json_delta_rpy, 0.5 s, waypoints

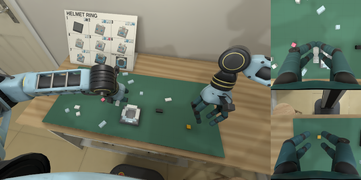R 353 -203 931, -37 1 -93, 1 100 1, 27, tips 19 -22 131, 19 21 131, -19 22 131, -19 -22 131. L 416 140 893, 38 -1 -92, -1 -100 0, 0, tips 19 7 130, 19 -7 130, -19 -14 131, -19 15 131. Base. Head 10 53. Camera 126 13 1355, 59 10 -80, 17 -98 0

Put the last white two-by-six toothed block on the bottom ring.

{"right": {"position": {"x": 0.1, "y": -0.1, "z": -0.1}, "thumb": {"thumb_x": 0.0, "thumb_y": -0.5, "thumb_z": 0.2}, "index": {"index_x": 0.0, "index_y": 0.2, "index_z": 0.0}, "middle": {"middle_x": 0.0, "middle_y": 0.7, "middle_z": 0.1}, "ring": {"ring_x": 0.0, "ring_y": -0.1, "ring_z": -0.1}}, "left": {"position": {"x": -34.3, "y": -28.6, "z": -21.5}, "rotation": {"roll": -0.1, "pitch": 0.5, "yaw": 0.0}, "thumb": {"thumb_x": 0.0, "thumb_y": -1.9, "thumb_z": 0.0}, "index": {"index_x": 0.0, "index_y": 2.5, "index_z": -1.1}, "middle": {"middle_x": 0.0, "middle_y": 5.7, "middle_z": -1.9}, "ring": {"ring_x": 0.0, "ring_y": -4.7, "ring_z": -1.5}}, "base": {"forward": -0.1, "left": -0.1, "turn_left": 0.0}, "head": {"pan": 0.1, "tilt": 0.0}}
